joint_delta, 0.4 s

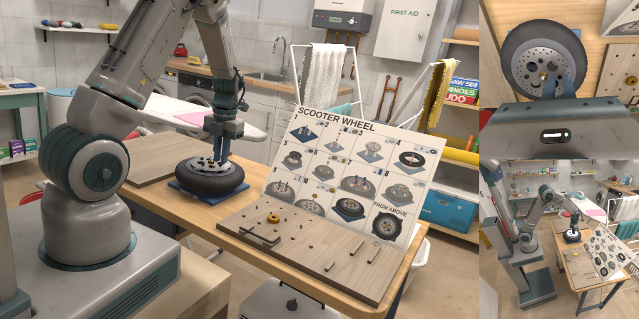R joints 10 29 18 109 -12 45 -164, 537 33 108, -1 0 -100, -3 -100 0, 15. Torso joints 551. Base. Camera -304 -491 482, 82 45 -35, 51 -85 10

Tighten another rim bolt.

R516505520502482497487500 B500500500
